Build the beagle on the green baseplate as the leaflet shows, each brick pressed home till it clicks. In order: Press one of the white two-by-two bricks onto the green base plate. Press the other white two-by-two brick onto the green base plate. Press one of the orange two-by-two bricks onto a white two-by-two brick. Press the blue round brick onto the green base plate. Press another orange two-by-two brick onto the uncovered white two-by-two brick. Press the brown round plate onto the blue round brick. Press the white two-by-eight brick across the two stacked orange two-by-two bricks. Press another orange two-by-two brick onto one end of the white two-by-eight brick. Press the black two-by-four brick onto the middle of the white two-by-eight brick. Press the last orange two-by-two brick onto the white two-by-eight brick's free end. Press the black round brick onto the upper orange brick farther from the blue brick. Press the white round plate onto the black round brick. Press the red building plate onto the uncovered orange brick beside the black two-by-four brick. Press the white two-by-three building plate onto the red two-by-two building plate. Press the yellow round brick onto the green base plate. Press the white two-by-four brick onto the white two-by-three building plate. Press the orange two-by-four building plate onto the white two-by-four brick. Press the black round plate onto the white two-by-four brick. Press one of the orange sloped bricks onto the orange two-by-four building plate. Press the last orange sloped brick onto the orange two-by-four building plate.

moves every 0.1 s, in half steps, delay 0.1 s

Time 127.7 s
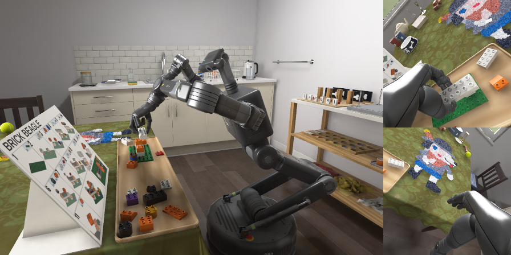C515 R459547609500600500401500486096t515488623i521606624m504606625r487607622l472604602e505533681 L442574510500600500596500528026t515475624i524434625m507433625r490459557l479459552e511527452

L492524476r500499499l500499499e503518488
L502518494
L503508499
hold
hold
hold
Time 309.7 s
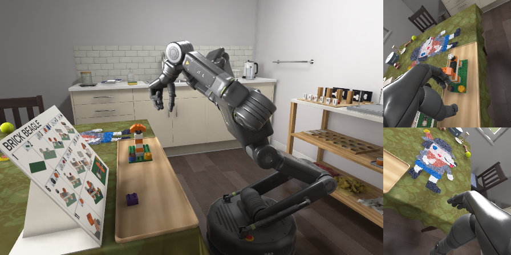C515 R459547609500600500401500486096t515488623i521606624m504606625r487607622l472604602e505532681 L475539475500600500573500432042t515482625i524425625m506425625r490460566l479461560e548534429

hold
hold
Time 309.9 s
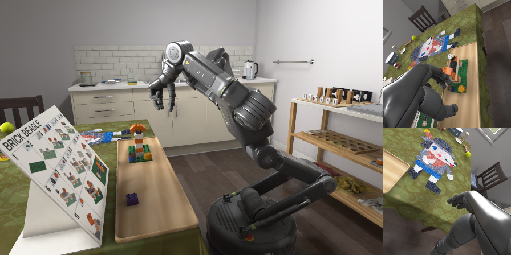C515 R459547609500600500401500486096t515488623i521606624m504606625r487607622l472604602e505532681 L475539475500600500573500432042t515482625i524425625m506425625r490460566l479461560e548534429

done
